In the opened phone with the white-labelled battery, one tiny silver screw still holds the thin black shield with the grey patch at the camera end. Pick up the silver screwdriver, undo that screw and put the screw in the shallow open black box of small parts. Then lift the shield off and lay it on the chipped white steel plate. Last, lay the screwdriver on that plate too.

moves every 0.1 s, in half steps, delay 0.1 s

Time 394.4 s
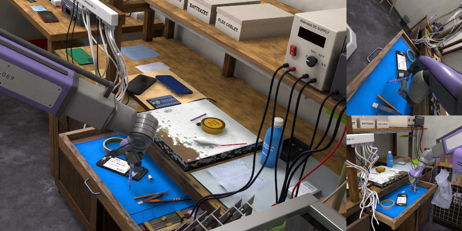C529 R496715548519598506454503589000t518537604i519557603m507534581r491530574l482531566e479653518

R501504499477500531500
R501504499479498530500
R500502500479498527500
R500500500486500517500
hold
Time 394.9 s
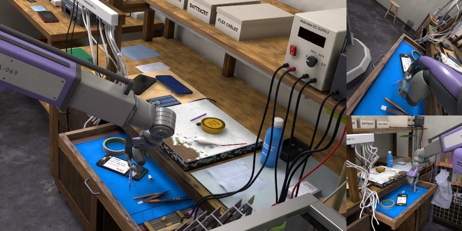C529 R495715548495599488452508588000t518537604i519557603m507534581r491530574l482531566e491654526

hold
Rt501502499i501497499r500500499
Rt501508496i501492496m500500499r500500498l501500500
Rt502514492i503487492m500499497r501499496l501500498
Rt502517489i503485490m500499496l502500496
Rm500499496r500499496
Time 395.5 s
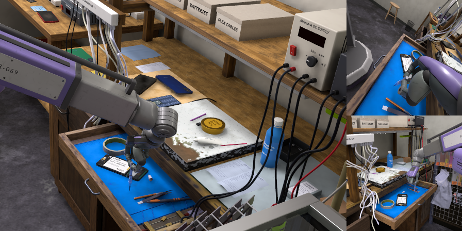C529 R495716548494599487453509588000t518538604i519555603m507534580r492530572l482531565e492654527

Rt502518489i503486490m500499496r500499496l501500496
Rm500499496r500499496l501500496
R499496499t503518488m500499496r500499496
R499490499501500501500m500499496r500500496l501500497
R497482503501502501500
